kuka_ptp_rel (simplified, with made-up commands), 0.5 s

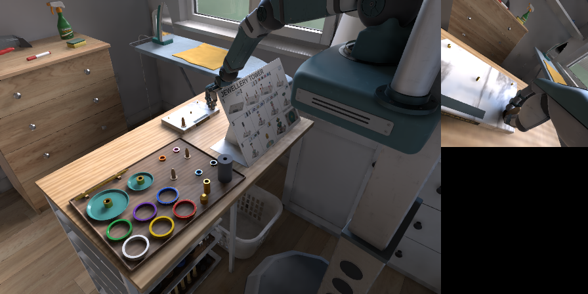R joints 13 98 47 -3 0, 730 -145 864, 2 -1 -100, 97 -23 2, 8, tips 15 34 125, 24 56 126, 6 59 126. Torso joints 937. Base. Camera -140 668 1534, 56 -56 -61, -71 -71 0

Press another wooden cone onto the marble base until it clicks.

PTP_REL {A1 0.00, A2 0.06, A3 -0.11, A4 0.07, A5 0.00}
GRIP(21.6)
SET_thumb({thumb_x -0.2, thumb_y -6.0, thumb_z 0.3})
SET_index({index_x 0.2, index_y 9.3, index_z 0.3})
SET_middle({middle_x 0.0, middle_y 6.3, middle_z 0.3})
